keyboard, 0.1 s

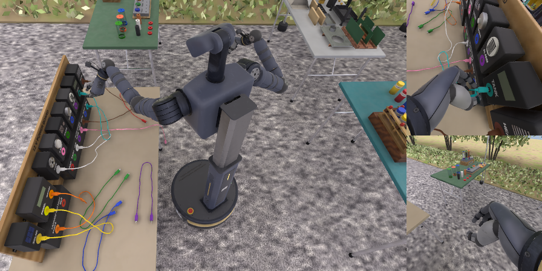R 199 941 1292, -51 85 -15, -28 0 96, 13, tips 15 27 124, 16 67 126, 6 43 74, -10 40 66, -22 39 60. L -624 1072 1016, -76 62 18, -10 -39 92, 11, tips 14 -29 124, 16 -66 126, 6 -44 70, -10 -40 62, -22 -39 55. Base. Camera 2057, 5 82 56, 100 -6 0

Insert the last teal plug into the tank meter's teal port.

R> x1 L> d1 middle 0 0 1
